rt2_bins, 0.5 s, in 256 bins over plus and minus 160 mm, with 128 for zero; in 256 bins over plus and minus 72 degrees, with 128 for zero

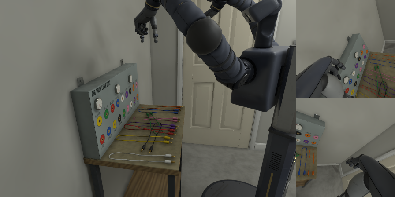R 374 0 1341, 0 0 -100, 100 0 0, 96, tips 15 -12 123, 21 106 124, 4 106 125, -13 107 122, -28 104 102. L 376 420 1335, 0 -1 -100, -100 3 0, 58, tips 15 5 124, 15 -92 126, 6 -44 75, -10 -40 66, -21 -39 60. Base. Camera -278 963 1369, 73 -59 -35, -64 -77 -5

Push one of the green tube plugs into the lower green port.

0 128 128 128 128 128 128 0 128 128 128 128 128 128 128 128 128 128 128 128 128 128 128 116 123 67 122 128 108 184 128 113 114 129 142 116 128 128 128 128 128 128 128 128 128 128 128 128
